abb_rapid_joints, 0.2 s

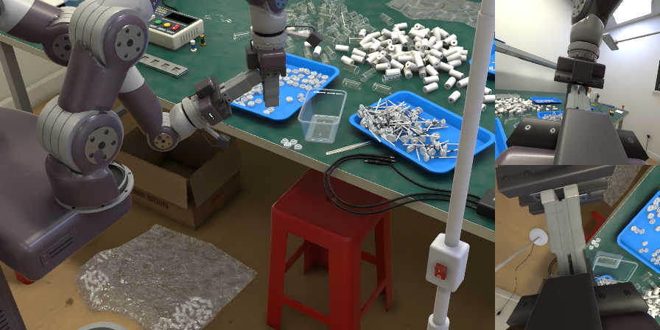R joints 5 33 8 92 0 48 -141, 494 -226 165, -3 1 -100, 69 72 -1, 11. L joints -44 38 74 45 0 -94 1, 473 -204 220, 64 -61 46, -70 -72 2, 1. Torso joints 647. Camera -429 -961 900, 60 53 -61, 62 -78 -7
T_ROB_R: MoveAbsJ [4.9,33.5,7.7,92.0,0.2,48.3,-141.0], vmax, fine, tool0;
T_ROB_R: g_MoveTo 11.3;
T_ROB_L: MoveAbsJ [-43.5,38.0,74.2,44.6,-0.2,-94.2,1.2], vmax, fine, tool0;
T_ROB_L: g_MoveTo 1.5;
Set_torso [646.7];

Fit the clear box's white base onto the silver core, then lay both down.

T_ROB_R: MoveAbsJ [4.7,33.0,7.5,92.3,0.1,48.6,-140.9], vmax, fine, tool0;
T_ROB_R: g_MoveTo 8.3;
T_ROB_L: MoveAbsJ [-43.5,36.7,74.6,45.6,-0.2,-93.5,1.2], vmax, fine, tool0;
T_ROB_L: g_MoveTo 0.0;
